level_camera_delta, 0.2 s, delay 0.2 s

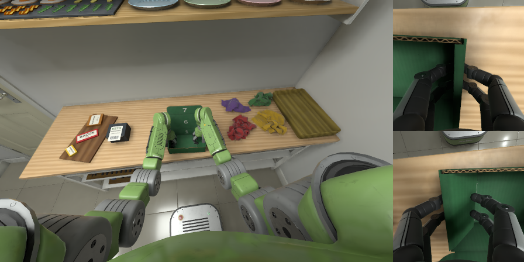R 36 757 442, 0 100 0, -100 0 -6, 42, tips 18 -28 146, 18 30 146, -18 31 146, -18 -27 146. L -179 781 429, 0 100 0, -100 0 -8, 2, tips 18 9 144, 18 -10 143, -18 -11 144, -18 8 144. Base. Camera 1660, 0 83 56, 100 0 0

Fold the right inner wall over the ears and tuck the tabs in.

R505511503500500500480t500509498i500487497m500487497r500512497 L500500500500500500498t500475484i500537473m500537474r500464474 B500500500
